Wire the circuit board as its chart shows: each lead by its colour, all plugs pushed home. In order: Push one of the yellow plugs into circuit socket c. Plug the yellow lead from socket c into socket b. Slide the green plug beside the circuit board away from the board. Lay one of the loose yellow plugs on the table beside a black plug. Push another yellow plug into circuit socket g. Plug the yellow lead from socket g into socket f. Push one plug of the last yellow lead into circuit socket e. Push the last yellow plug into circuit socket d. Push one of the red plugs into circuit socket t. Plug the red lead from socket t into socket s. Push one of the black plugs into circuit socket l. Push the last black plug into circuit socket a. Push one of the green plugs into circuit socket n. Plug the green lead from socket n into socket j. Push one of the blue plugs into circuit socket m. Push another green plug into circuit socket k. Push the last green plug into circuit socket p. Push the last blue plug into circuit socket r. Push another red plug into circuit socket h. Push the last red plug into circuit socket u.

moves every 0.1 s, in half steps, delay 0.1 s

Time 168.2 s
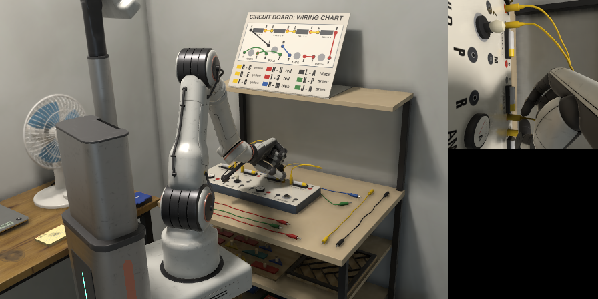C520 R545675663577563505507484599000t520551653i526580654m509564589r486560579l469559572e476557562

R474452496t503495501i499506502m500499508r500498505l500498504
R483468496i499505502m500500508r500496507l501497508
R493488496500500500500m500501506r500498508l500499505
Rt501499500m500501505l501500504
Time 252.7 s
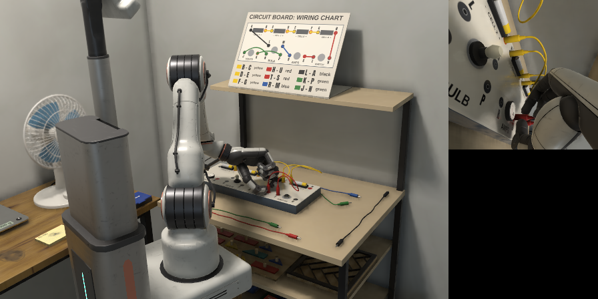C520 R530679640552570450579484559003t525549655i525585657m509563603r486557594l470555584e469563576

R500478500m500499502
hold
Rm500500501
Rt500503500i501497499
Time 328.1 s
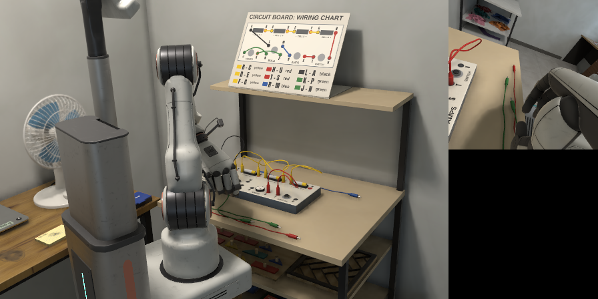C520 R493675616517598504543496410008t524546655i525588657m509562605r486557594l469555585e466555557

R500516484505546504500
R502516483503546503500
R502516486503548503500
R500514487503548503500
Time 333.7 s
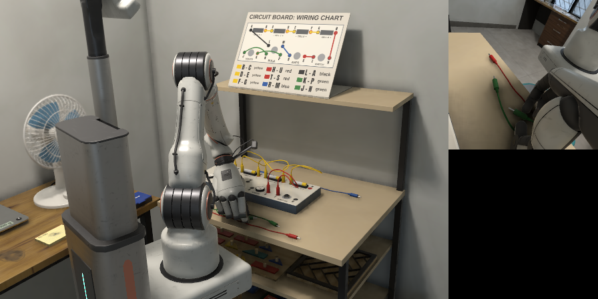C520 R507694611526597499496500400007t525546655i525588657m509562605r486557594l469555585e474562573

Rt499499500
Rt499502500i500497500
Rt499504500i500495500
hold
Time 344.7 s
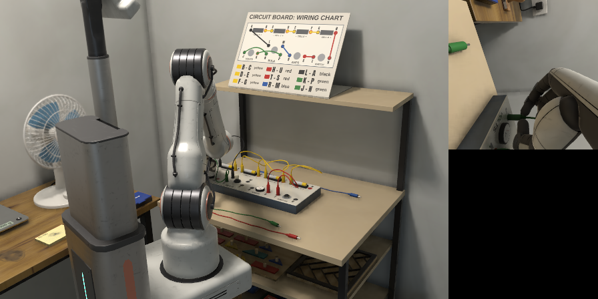C520 R470676690524569568413484547001t523550653i526581655m509563589r486560580l469559573e473557564

R491454474t501497501i499506501m500499508r500499505l500498504
R496468483t501498501m500500509r500496506l501497508
R498488493m500500509r500498508
R501500498t501499500m500500508l501500503
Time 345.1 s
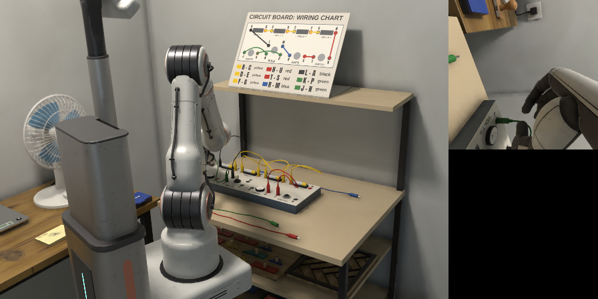C520 R469669686524569568413485546007t523546654i525587656m509562600r486556588l470556580e471555557

Rm500499505r500501505l500500503
R504496495501498498500m500500503r500500503
R510484479504488493500
R515474461507474485500l501500502
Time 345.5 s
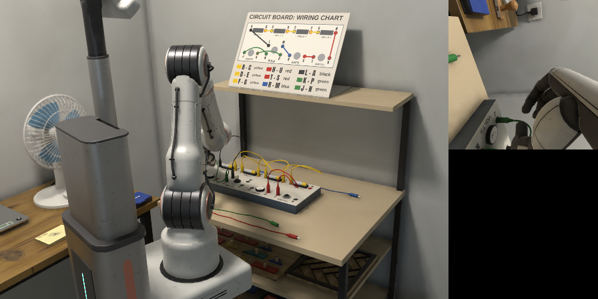C520 R470667684522567571409487540007t524546654i525587656m509561605r486557593l469556583e471554555

R521464444511466481500
R527462438511462478500
R530458434510458477500
R532458432507458474500
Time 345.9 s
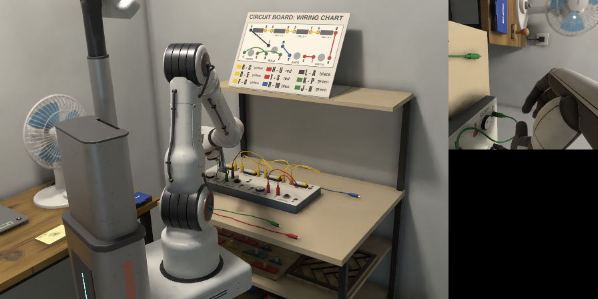C520 R474659672512558581401499515007t524546654i525587656m509561605r486557594l470556584e472552544

R533456431505458473500
R533458431502460473500
R536458431502460473500
R539456430502460470500
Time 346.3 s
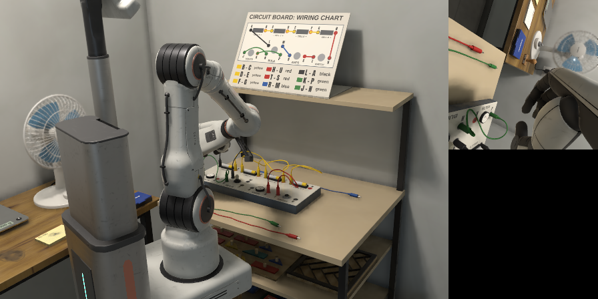C520 R481648655496552585404523482007t524546654i525587656m509561605r486557594l470556585e468551534

R542460433500460469500
R548464435499462467500
R552472439499462467500
R555478445500462466500
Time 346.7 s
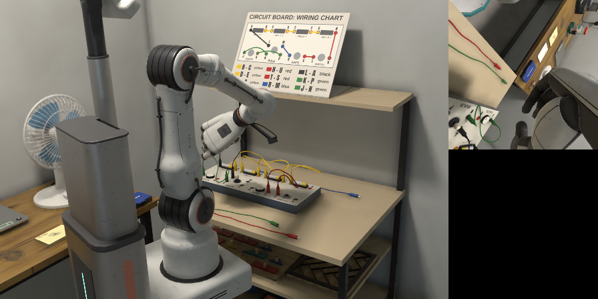C520 R489642642486553584419542460007t524546654i525587656m509561605r486557594l470556585e465551528

R560482449500462466500
R562486453502462467500
R566488457502462467500
R571490458502462467500
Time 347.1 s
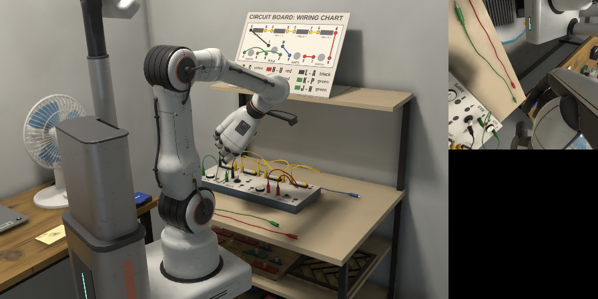C520 R502639631475555580447561441007t524546654i525587656m509561605r486557594l470556585e464551528

R572490459502462467500
R572492462503462466500
R575490465505462467500
R574490466506462468500
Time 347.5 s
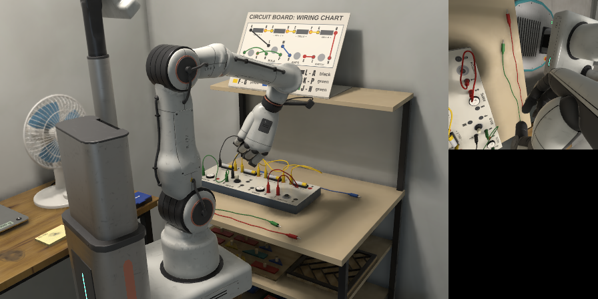C520 R517637623467560573481572433007t524546654i525587656m509561605r486557594l470556585e466551530

R577490466506460468500
R579490470506460468500
R579492473506462468500
R577494474508462470500
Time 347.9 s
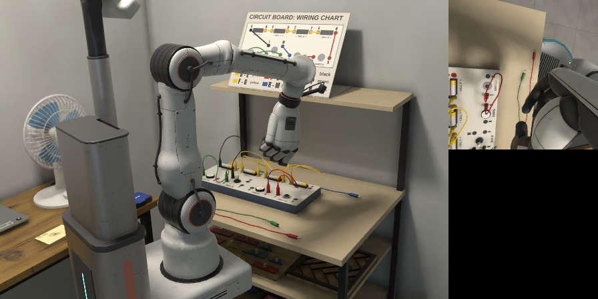C520 R534635615460565565518575436007t524546654i525587656m509561605r486557594l470556585e468551532

R578496477509460471500
R582500481509458471500
R581506488509458471500
R580512493511460472500
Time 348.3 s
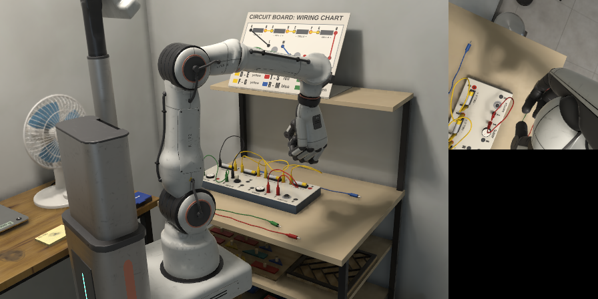C520 R551636611454569555551572452007t524546654i525587656m509561605r486557594l470556585e473551535

R581518498512460474500
R581524501512460474500
R578528504512460474500
R577530508512460474500
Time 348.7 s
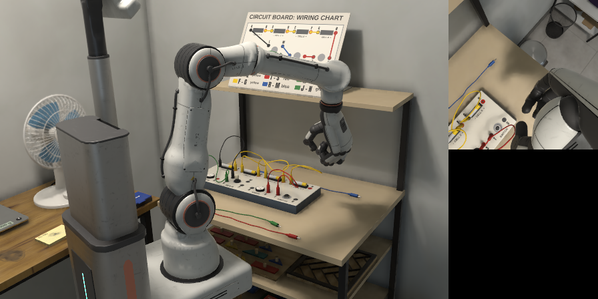C520 R568641611450574546574564479007t524546654i525587656m509561605r486557594l470556585e483553539

R577534511514458475500
R576536516515460473500
R574540519515460473500
R570544523515460473500
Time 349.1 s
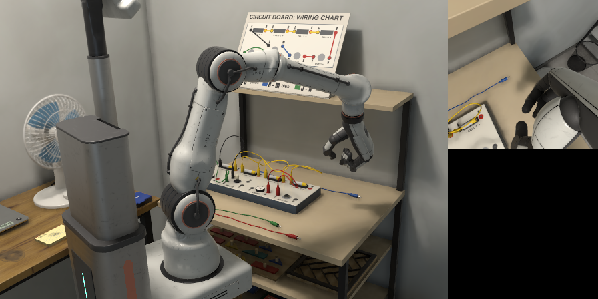C520 R584649613450579536586550511007t524546654i525587656m509561605r486557594l470556585e496557543

R565550532517460475500
R561554539517460475500
R554558544517462475500
R552564550518462473500
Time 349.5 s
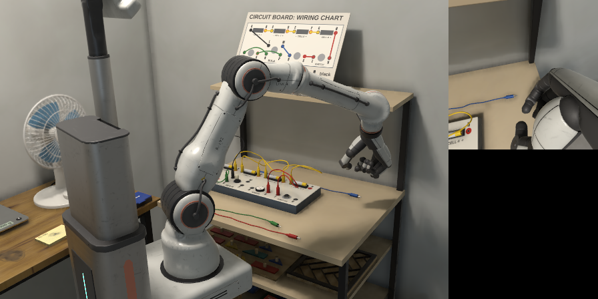C520 R600663623454584527583530547007t524546654i525587656m509561605r486557594l470556585e511565548

R548566555518462473500
R544566556518462473500
R537564555518466473500
R531560550515472476500
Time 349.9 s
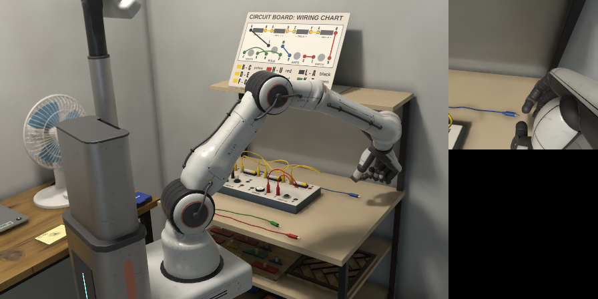C520 R608676633461589524571513569007t524546654i525587656m509561605r486557594l470556585e524577555

R524546542513478479500
R517536533510482482500
R508518518
R502506507504498495500
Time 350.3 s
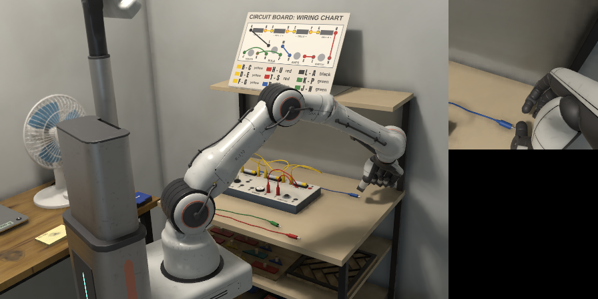C520 R613684640467591524561501579007t524546654i525587656m509561605r486557594l470556585e530584558

hold
hold
hold
hold
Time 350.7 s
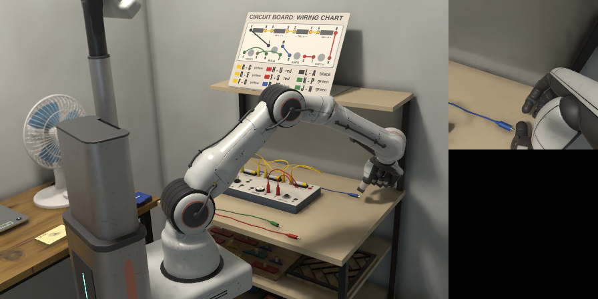C520 R613684640468591525562500579007t524546654i525587656m509561605r486557594l470556585e530584558

R497498500
hold
R497498500
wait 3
R479506506
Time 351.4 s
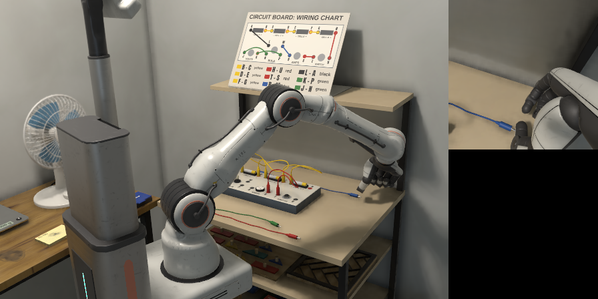C520 R613684640468591525562500579007t524546654i525587656m509561605r486557594l470556585e530584558

R463516513
R460526516
R467532511
R479532506
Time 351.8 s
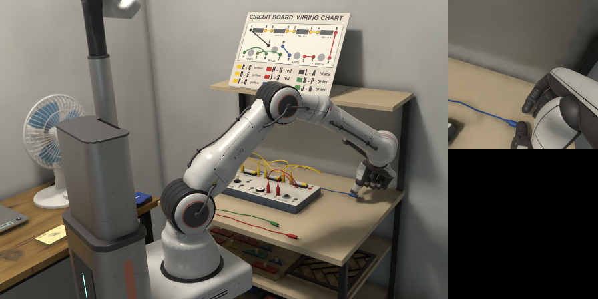C520 R606689643469592525562500579007t524546654i525587656m509561605r486557594l470556585e528582560

R490526502
R498518499
R498512499
hold
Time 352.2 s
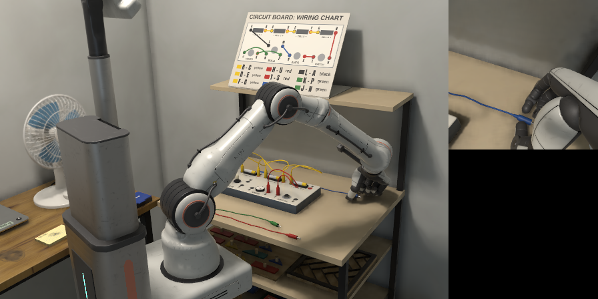C520 R604694644468591525562500579007t524546654i525587656m509561605r486557594l470556585e528583561

R498504499
Rt500502501i500498501
Rt500504501i500496501
Ri500496500
Rt499504500i500495500
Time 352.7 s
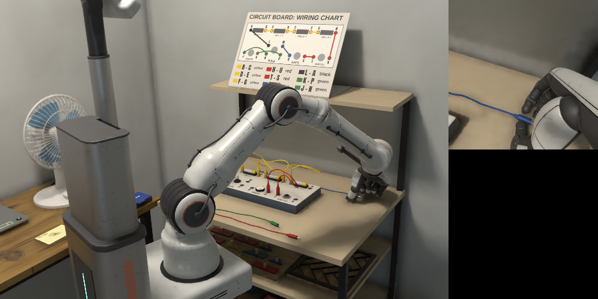C520 R604694644469591525562499579003t525548655i525584657m509561605r486557594l470556585e529583561

Rt499503500i500495500
hold
Rt499503500i500495500
Rt500501499i501498499m499500500
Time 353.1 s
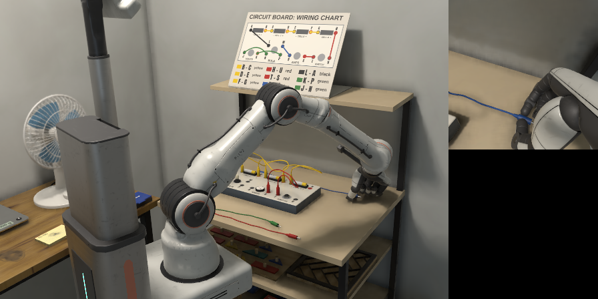C520 R604694644468591525562500579000t525551654i526580657m509561605r486557594l470556585e528583561

Rt500507497i501493496m500500496r500501497l500500497
Rt501512494i502489493m500499495r500500496l501500496
Rt501513494i502488493r500500496
R500502494t501511496i502490495m500500495r500500496l501501496
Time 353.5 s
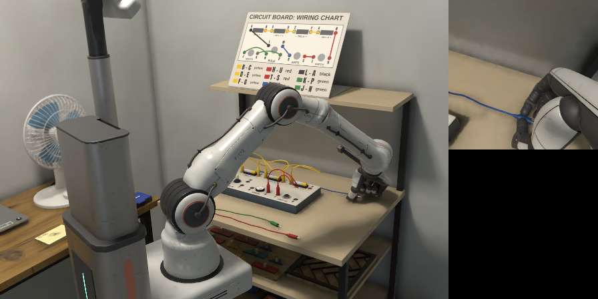C520 R604694644468591525562500579000t525552653i526578655m509561601r486557590l470556581e529583561

R504500480500490500500t501510496m500500495r500500496
R507498461500480500500r500501496l500501497
R510498451502476501500m500500496r500501496l500501497
R510498451502474501500
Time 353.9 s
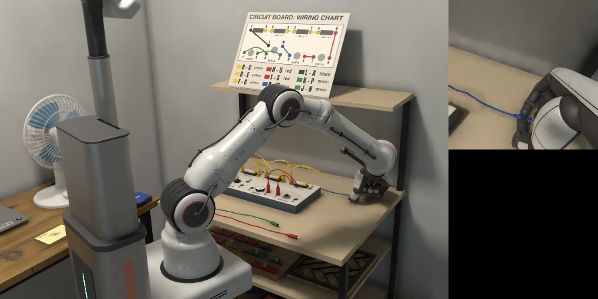C520 R605694638467592522554500584000t525552654i526578656m509561596r486557586l470557577e532586558

R512500452502474501500t501511495i502489495m500501497r499501497l500501497
R511500454500474500500
R509500453499474502500t501512495m500502498r499502498l500501498
R509500453499476502500
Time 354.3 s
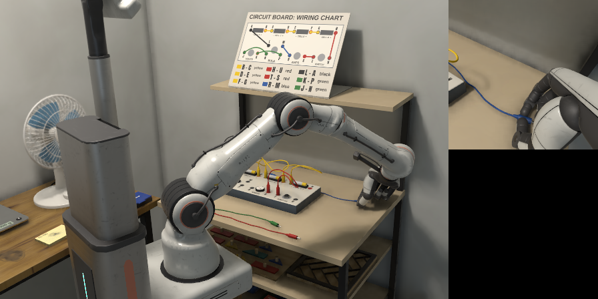C520 R608694628463592515537499593000t525552654i526578656m509562593r486558582l469558574e537591555

R509500453500476503500
R509500455500476503500i502488494m500501499r500501499
R506500471499484502500
hold
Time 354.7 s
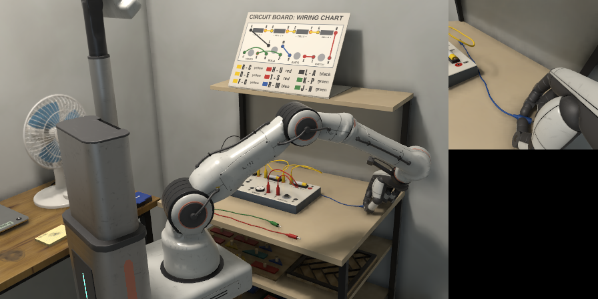C520 R610694618461592509521499598000t525553654i526578656m509564591r486560581l469559573e542597553

hold
Rm500500499r500501499
Rt501510495i502491495
Rt500503499i500497499
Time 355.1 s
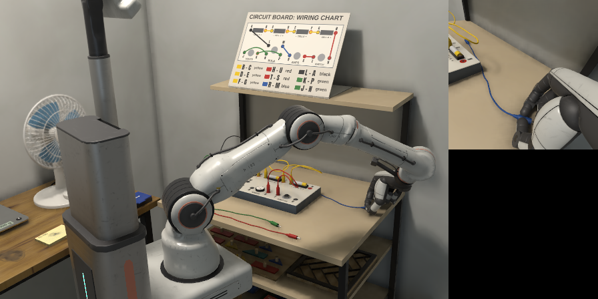C520 R610694618460591508520500598000t525553654i526578656m509564590r486560581l469559573e542598553

Rt500499500i500501500m500500501r500499500
Rt500498500
Rt500498500i500502500
Rt500498500i500502500
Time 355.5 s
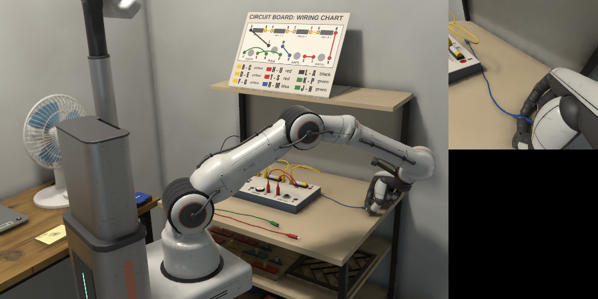C520 R610694618460591508519500598000t525551654i526580656m509564591r486560581l469559573e542598553

Rt500494501i499507500m500499502r500500502l500499502
Rt500492501i499509500m500499507r500500505l500498505
Rt499492501i498509500m500498510r500499505
Rt499493501m499499510r500496506l502497505
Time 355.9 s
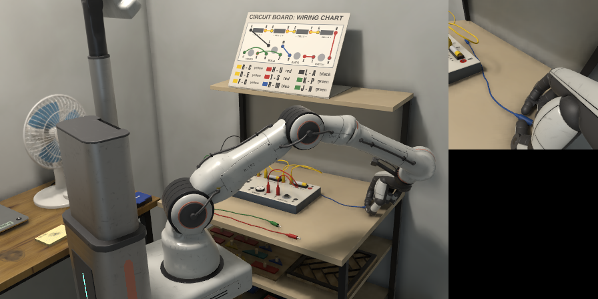C520 R610694618460591508519500598008t525546654i525587656m509563596r486559584l469557577e542598553

Rm499499507r500497505l502498504
Rt499497501m500500503r500498505l501498504
R498498499t500502501i500502501m500500502r500501505l500501504
R498488499t500507499i500497499m500501500r500501502l500501502
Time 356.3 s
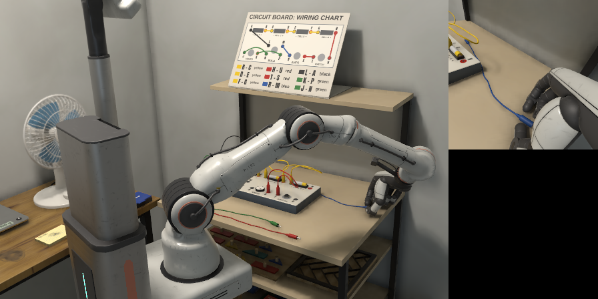C520 R610694618460591508519500598013t525542654i525591656m509561604r486556592l470555583e542598553

R500476500t500512497i501492497m500500496r500501498l500501498
R510468498t501515495i502487495r500500496l501501496
R524466494t501511496i502490496m500500495r500500496
R536470492t499493502i499503502m500501505r499500504l500500503
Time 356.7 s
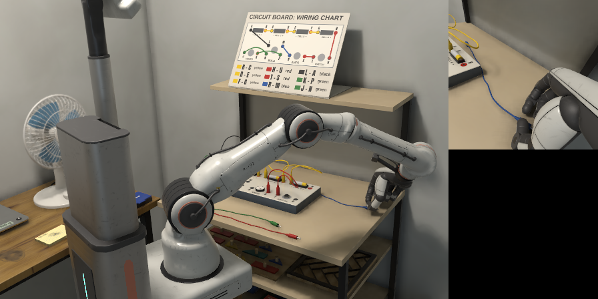C520 R612689617460592508519500598000t525556651i526581653m509561600r486557589l470556580e542598552

R536476492t499488505i498508505m500500503r500500503l500499503
R522486495m500500503r500500503
R507494498m500500502r500500502l500500502
Rt500499500
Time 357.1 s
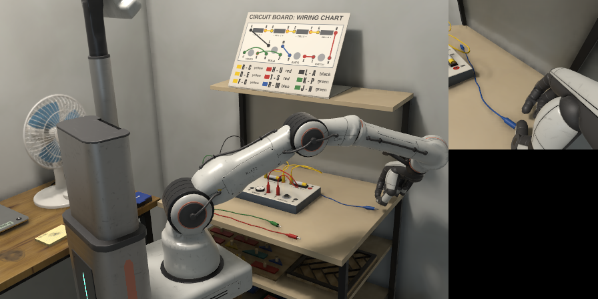C520 R618685616460591508519500598007t524546655i525588657m509561603r486557593l470555584e545603552

hold
R500496497498502499500
R503490484489516501500
R505482470477532502500
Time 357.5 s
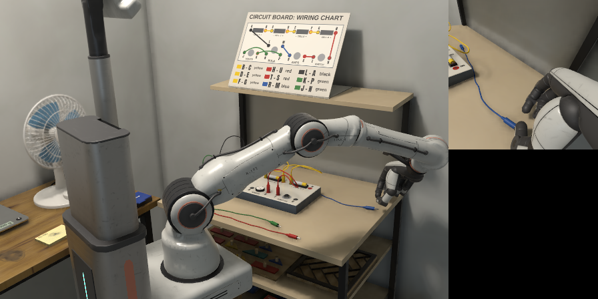C520 R618685616460591507521501598008t524546655i525588657m509561605r486557594l470556585e544601552

R504476461472540499500
R501476462473540498500
R500478460471542496500
R498480459471542496500
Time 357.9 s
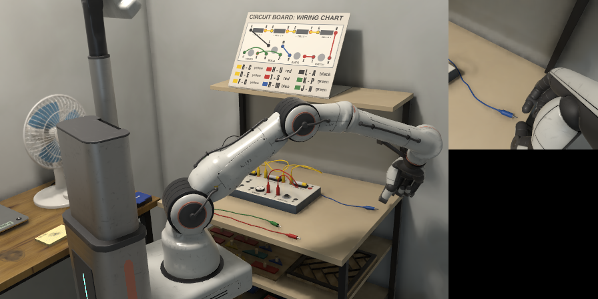C520 R619681607460592502549520585008t524546655i525588657m509561605r486557594l470556585e535586550

R495478459473540495500
R494478458472540492500
R491478458472542492500
R490478460474542491500
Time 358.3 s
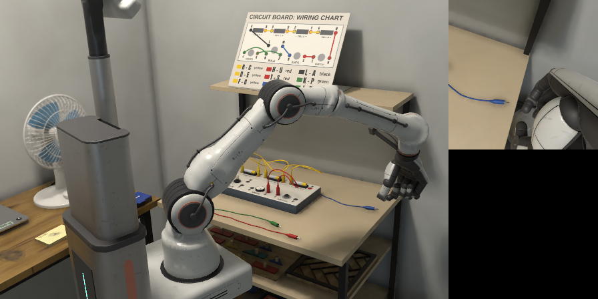C520 R619677598463593496574532559008t524546655i525588657m509561605r486557594l470556585e525575548

R491480458474542491500
R490480460475540492500
R489482461477540490500
R487484463476542488500
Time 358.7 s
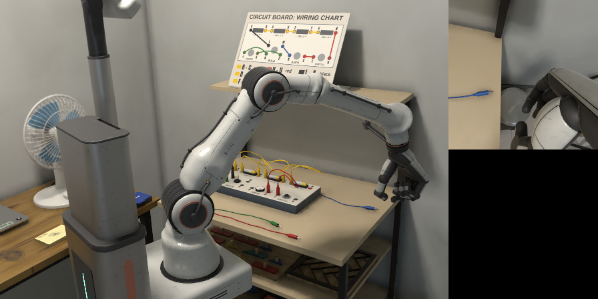C520 R617673589466594492590535527008t524546655i525588657m509561605r486557594l470556585e516568548

R483488467478542486500
R481492473478544486500
R479496482479544487500
R478502492480542486500
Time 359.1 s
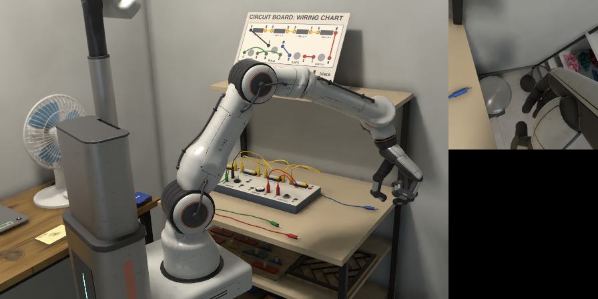C520 R614671582473596490596526490008t524546655i525588657m509561605r486557594l470556585e509564550

R476508503482542484500
R474512512483542483500
R472516518484542479500
R469518521485542477500
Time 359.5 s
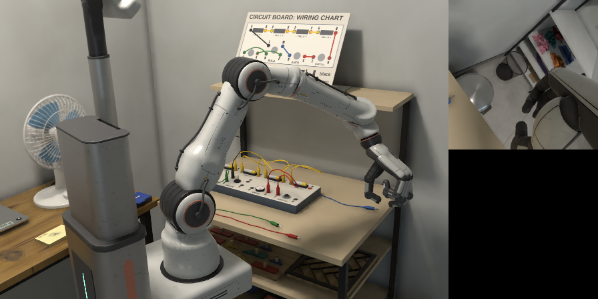C520 R610673583481597487589512457008t524546655i525588657m509561605r486557594l470556585e507564555

R468518522487542478500
R469520524488540477500
R469518524488540474500
R472514523489540472500
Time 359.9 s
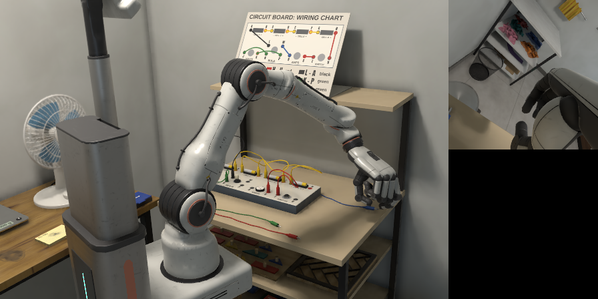C520 R603677588497598483569490428008t524546655i525588657m509561605r486557594l470556585e507568563

R478508523491538471500
R483504520492538469500
R492498519495538469500
R499494523495536469500
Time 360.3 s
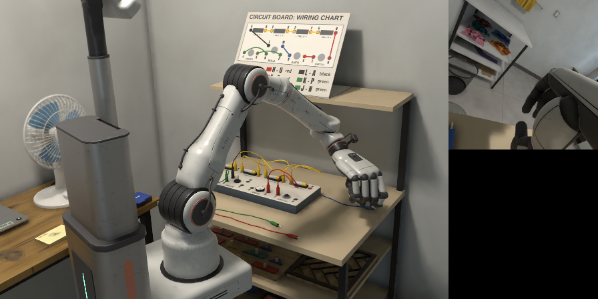C520 R601678592514596477541473413008t524546655i525588657m509561605r486557594l470556585e509573572

R505492528498536469500
R510496535502536470500
R514504541508538470500
R515516550512538471500
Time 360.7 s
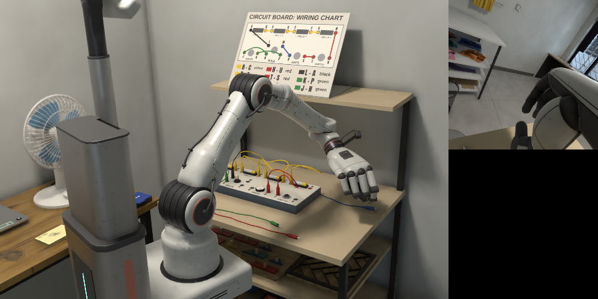C520 R604676598528592472512468406008t524546655i525588657m509561605r486557594l470556585e514584581

R507526556517538475500
R496532560520538477500
R487532558524538481500
R481530555527534484500
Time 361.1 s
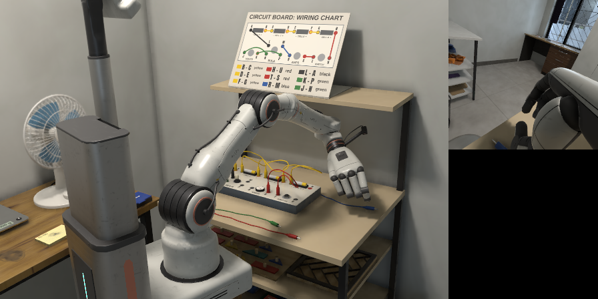C520 R605682611537589474479480404008t524546655i525588657m509561605r486557594l470556585e519598589

R482526548526530488500
R483522541523526491500
R490512523515516497500
hold
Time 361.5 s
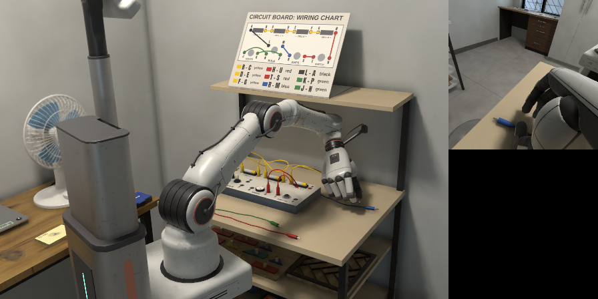C520 R602687621540589480456499410008t524546655i525588657m509561605r486557594l470556585e520604592

hold
hold
R516504490
R533508481
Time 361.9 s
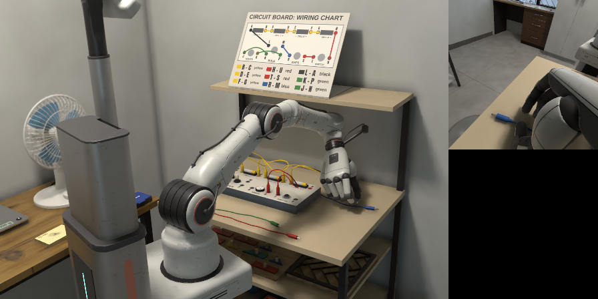C520 R603687621540590481457500410008t524546655i525588657m509561605r486557594l470556585e521604591

R537514479501498498500
R530518484501498498500
R516520490
R507520495
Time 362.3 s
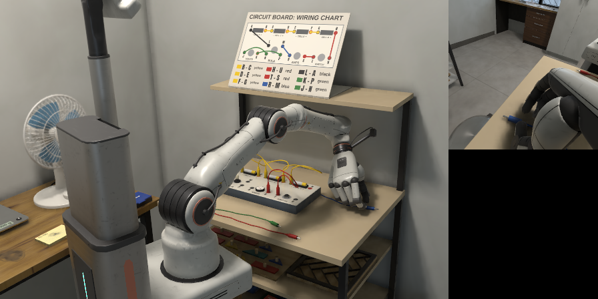C520 R610691618540590481457500410008t524546655i525588657m509561605r486557594l470556585e524608590

R501516498
R498510499
R498506499
R498506499
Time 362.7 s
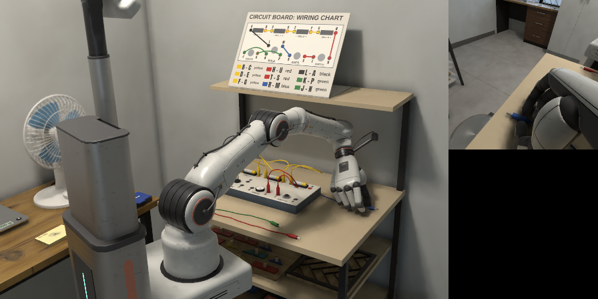C520 R610693617540590482457501410008t524546654i525588656m509561605r486557594l470556585e525609591

Ri500499500
Rt500505500i501495500
hold
Ri500496501
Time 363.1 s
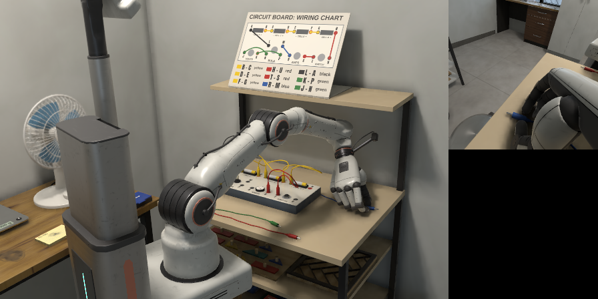C520 R610694618540590482457501410002t525549654i526584656m509561605r486557594l470556585e525609591

Ri500496501
Rt499502501i500496501
Rt499502500i500495500
R497502497t499503500i500500501
